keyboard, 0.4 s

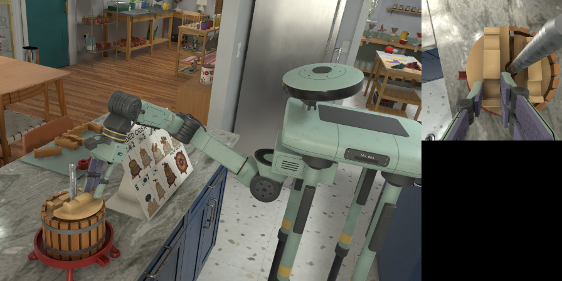R -248 577 858, -24 91 -35, -82 0 57, 21. Base. Camera 808, 5 41 91, 99 -13 0

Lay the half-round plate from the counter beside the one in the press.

> a4 f13 w1 x21
